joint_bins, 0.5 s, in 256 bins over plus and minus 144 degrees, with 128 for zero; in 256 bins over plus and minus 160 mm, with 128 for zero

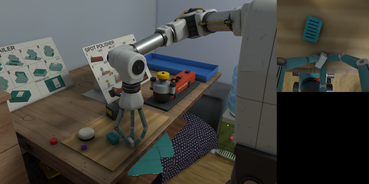R joints 82 36 -100 110 -105 78 12, 409 -61 777, 0 0 -100, -44 -90 0, 21, tips 0 -17 200, 14 9 200, -14 9 199. Torso joints 335. Base. Camera -3 468 1297, 53 -73 -44, -81 -59 0

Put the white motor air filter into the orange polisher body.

131 130 130 130 131 131 126 27 128 128 128 128 128 128 128 128 128 128 128 128 128
